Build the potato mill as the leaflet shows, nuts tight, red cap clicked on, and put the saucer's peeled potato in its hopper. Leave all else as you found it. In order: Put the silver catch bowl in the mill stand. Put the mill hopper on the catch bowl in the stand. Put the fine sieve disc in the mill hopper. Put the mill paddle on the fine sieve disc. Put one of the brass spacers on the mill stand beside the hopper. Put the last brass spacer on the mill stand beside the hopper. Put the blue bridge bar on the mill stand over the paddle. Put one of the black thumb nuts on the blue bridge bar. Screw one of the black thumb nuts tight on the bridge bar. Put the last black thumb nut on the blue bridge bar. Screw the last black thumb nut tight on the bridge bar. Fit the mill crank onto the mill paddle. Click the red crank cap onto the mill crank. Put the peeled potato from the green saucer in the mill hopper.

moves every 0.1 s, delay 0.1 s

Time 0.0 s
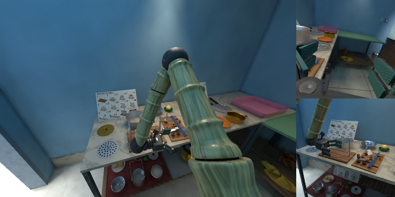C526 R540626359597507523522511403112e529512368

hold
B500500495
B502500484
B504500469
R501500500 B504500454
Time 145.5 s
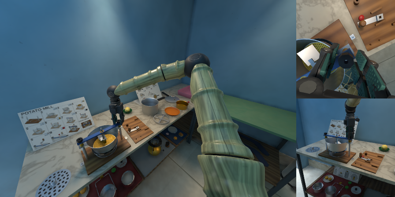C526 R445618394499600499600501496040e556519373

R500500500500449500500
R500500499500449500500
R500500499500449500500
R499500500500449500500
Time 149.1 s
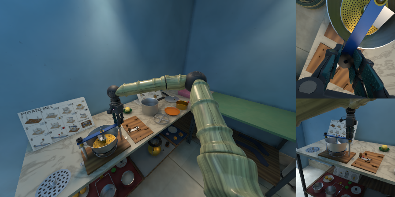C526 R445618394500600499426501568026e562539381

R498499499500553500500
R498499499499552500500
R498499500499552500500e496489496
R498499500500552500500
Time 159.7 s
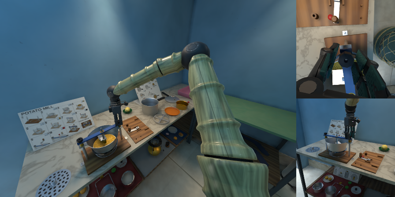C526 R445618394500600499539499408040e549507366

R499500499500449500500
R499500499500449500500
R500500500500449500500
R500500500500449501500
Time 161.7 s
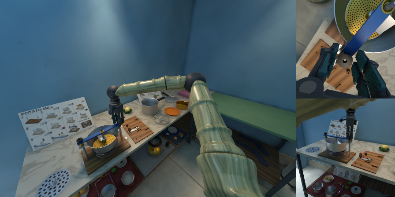C526 R445618394500600498407501537040e562541382

R499500499500449501500
R500500499501449500500
R500500499501449500500
R499500500500452500500
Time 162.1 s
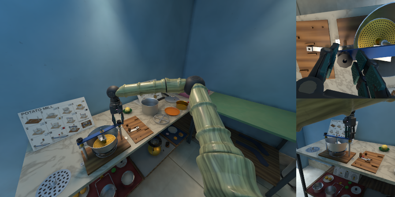C526 R445619394500600499408500461040e563546383

R500500500500470500500
R500500500
hold
hold
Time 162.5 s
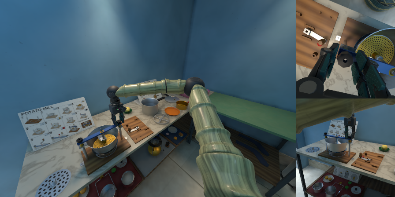C526 R445619394500600499428499431040e563548384

R500500499500500500477
hold
R500499500
hold
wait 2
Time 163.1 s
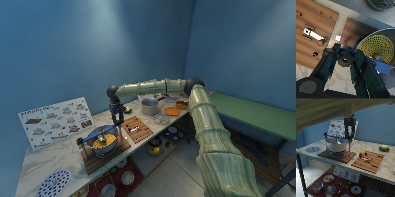C526 R445618394500600499428500431027e563548384

R499500499500504500500
R499500499500522500500e499500500
R499500499500541500500
R499500499500550500500
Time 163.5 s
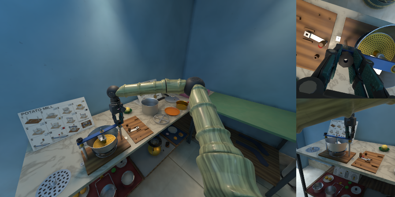C526 R445618394500600499419499442026e563548384

R498500499500551500500
R498500499500552499500
R498500499499552499500
R498500499499551500500e497493498
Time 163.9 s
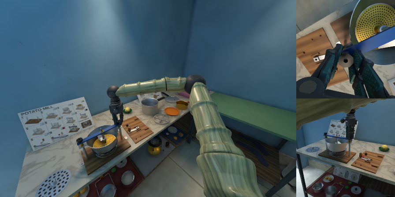C526 R445618394500600499401500515026e563544383

R498500499500551500500
R498500499500552499500
R498500499500552499500
R498500499500552500500
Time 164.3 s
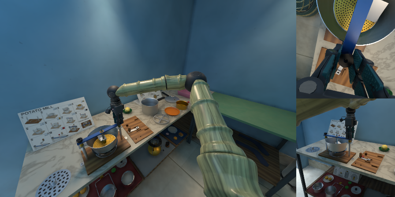C526 R445618394500600499440501580026e562539381

R498500499499551500500
R498500500499551500500
R498499500500551500500e497489496
R498499500500552500500
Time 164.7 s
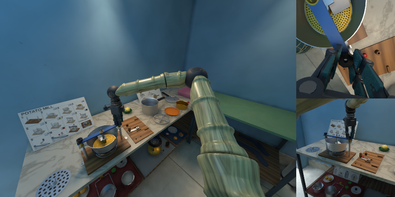C526 R445618394500600499515501599026e561533379

R498499500500552500500
R498499500500551500500
R498499500500551500500
R498499500500552500500
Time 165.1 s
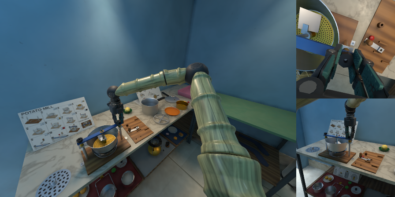C526 R445619394500600499580501560026e559528377

R499499500500552500500
R499499501500552500500
R499499501500552500500
R499499501500551500500e491484491
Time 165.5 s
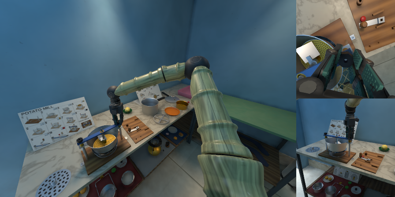C526 R445619394499600499599500485026e556520373

R499499501500551500500
R499499501500551500500
R499499501500551499500
R499499501500552499500
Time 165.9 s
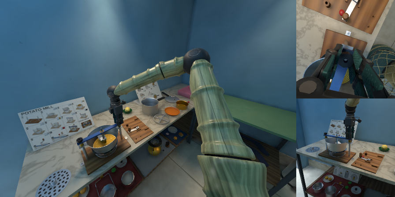C526 R445618394499600499559500420026e552512369

R500499501500548499500
R500499501500529499500
R500499501500511500500
hold
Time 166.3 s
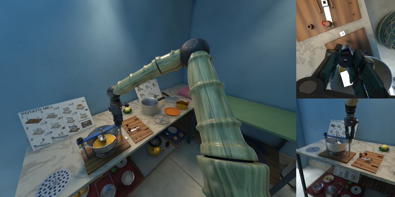C526 R445618394500600499500499400026e546504364

hold
R500500500
hold
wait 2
R500499500500499500514
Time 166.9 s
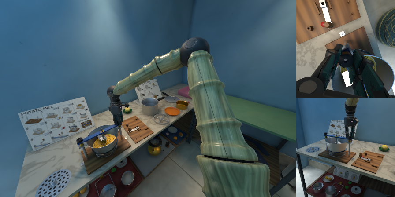C526 R445619394500600499497499400026e546503363

R500499501500494500500
R499499500500477500500
R499500499500460500500
R500500500500452500500
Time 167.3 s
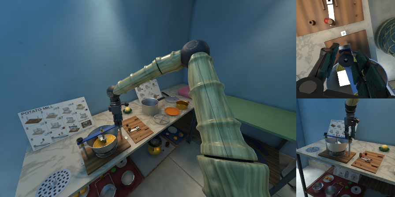C526 R445618394500600499521499402040e547505364

R500500500500449500500
R499500499500449500500
R499500499500449500500
R500500500500449501500
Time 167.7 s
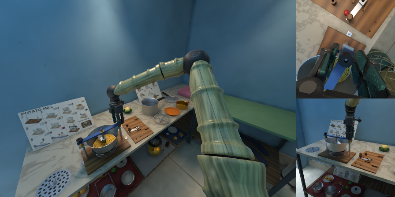C526 R445618394500600499584499445040e553514370

R500500500500449501500
R499500499500449500500
R499500499500449500500
R499500499500449500500
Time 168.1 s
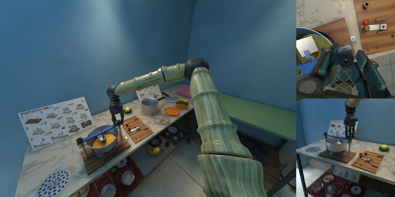C526 R445618394500600499598501520040e557522374

R500500499500449500500
R500500500500449501500
R500500500500449501500e507518507
R500500499500449500500
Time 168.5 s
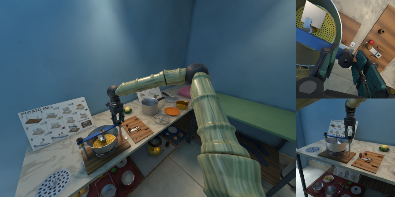C526 R445618394499600499555502584040e560529377

R500501500500449500500
R499500500500449500500
R499500499500449500500
R499500499500449500500
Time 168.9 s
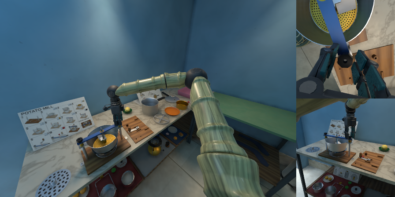C526 R445618394500600499480501598040e561535380

R500500499500449500500
R500500500500449501500e504513504
R500500500500449501500
R500500500500449500500
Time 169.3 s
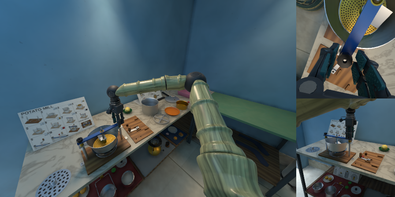C526 R445618394500600498416501555040e562540382

R499500499500449500500
R499500499501449500500e501512504
R500500499501448500500
R500500499500449500500
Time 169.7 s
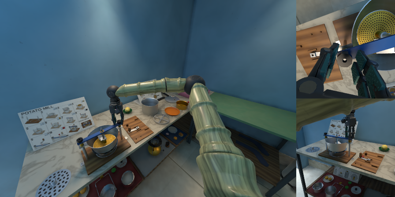C526 R445618394500600499402500480040e563546383

R499499500500453500500
R499500500500470500500
hold
hold
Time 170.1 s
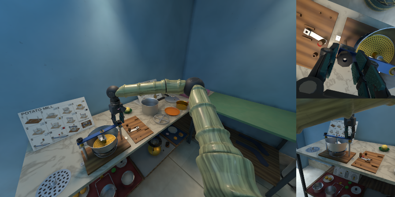C526 R445619394500600499428500431040e563549384

hold
R500499499500500500477
hold
hold
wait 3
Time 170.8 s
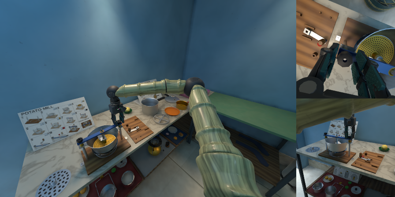C526 R445618394500600499428499431040e563549384

hold
hold
R499500499500512500500
R499500499500533500500
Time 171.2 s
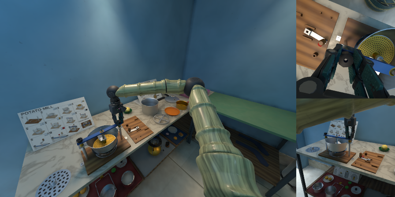C526 R445618394500600499428500431026e563549384

R499500499500547500500e500494498
R498500499500551500500
R498500499500551500500
R498500499500551500500
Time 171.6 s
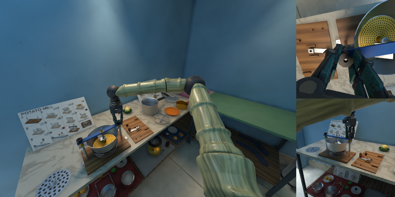C526 R445618394500600499401500486026e563546383

R498500499500552500500
R498499499499552500500e498492498
R498499499499551500500
R498499499500551500500
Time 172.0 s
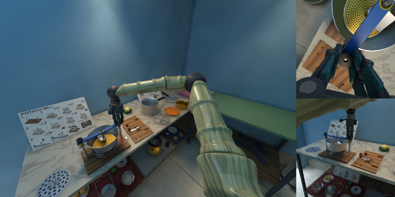C526 R445618394500600499420501560026e563541382

R498499499500552500500
R498499499500552500500
R498499499499552500500
R498499500499552500500
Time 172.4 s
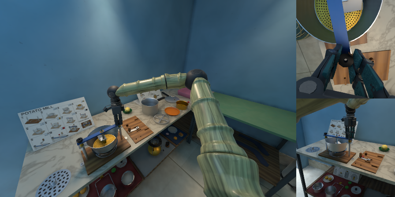C526 R445619394499600499485501599026e562536380

R498499500500552500500e495489496
R498499500500552500500
R498499500500552500500
R498499500500552500500
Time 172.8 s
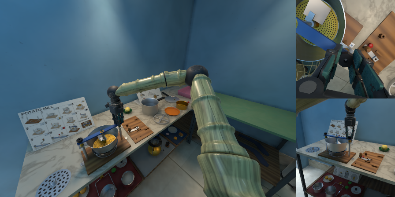C526 R445619394499600499559501580026e560531378

R498499500500552500500
R498499500500552500500
R499499500500552500500
R499499500500552500500
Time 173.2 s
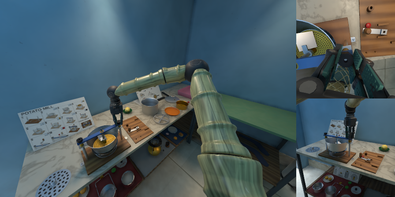C526 R445619394500600499599500515026e557523375

R499499500500552500500
R499499500500552500500
R499499500500551500500e490483490
R499499500500551500500
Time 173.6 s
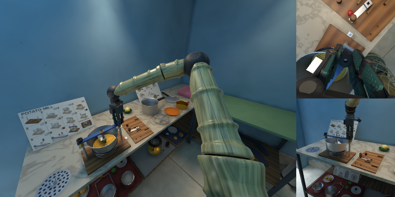C526 R445619394500600499580500440026e553515371

R499499500500552500500
R499499501500552500500
R499499501500540499500
R499499501500518499500
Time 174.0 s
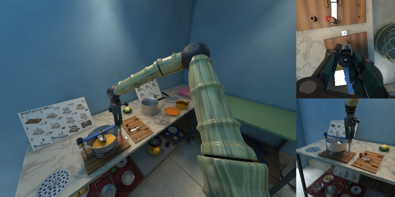C526 R445619394500600499514499401026e548506365

R499499501500505500500
hold
hold
hold
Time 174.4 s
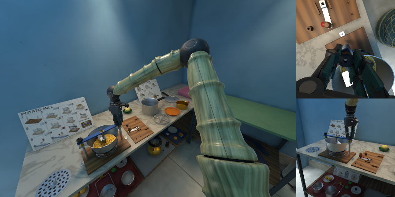C526 R445619394500600499497499400026e546504364

R500500500500500500500
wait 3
R499499500500498500514
R499499500500494500500
R500499500500477500500
